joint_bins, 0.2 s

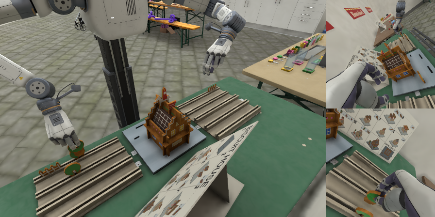R joints -18 87 -31 121 7 -33 80, 371 -394 127, 0 -1 -100, 100 0 0, 0, tips 15 40 124, 24 55 126, 6 55 125, -10 43 56, -22 42 51. L joints 42 64 -52 108 106 -52 -50, 477 199 274, 6 -22 -97, -26 94 -23, 31, tips 15 -24 124, 24 -70 125, 7 -70 125, -10 -40 66, -21 -39 60. Torso joints 840. Base. Camera 914 -356 618, -64 44 -63, 59 81 -4

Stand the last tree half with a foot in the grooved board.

145 95 123 140 135 92 99 0 128 128 128 128 128 128 128 128 128 128 128 128 128 128 128 128 128 128 128 128 128 128 83 128 128 128 128 128 128 128 128 128 128 128 128 128 128 128 128 128 128 128
